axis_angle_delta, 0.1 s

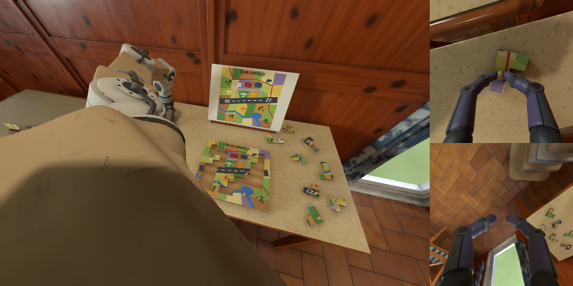R 320 -341 319, 0 0 -100, 0 100 0, 18, tips 0 -17 146, 0 17 147. L 155 759 27, -8 11 -99, 83 56 0, 8, tips 0 11 146, 0 -13 147. Base. Head 59 51. Camera 56 67 614, 32 54 -78, 86 -51 0

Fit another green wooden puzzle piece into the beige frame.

right position: 0.0 0.0 0.0; gripper: 1.8; thumb: 0.0 0.0 0.0; index: 0.0 0.0 0.0
left position: 0.0 0.0 0.1; gripper: 0.0; thumb: 0.0 -1.1 -0.5; index: 0.0 1.7 -0.8
base: 0.0 0.0 0.0
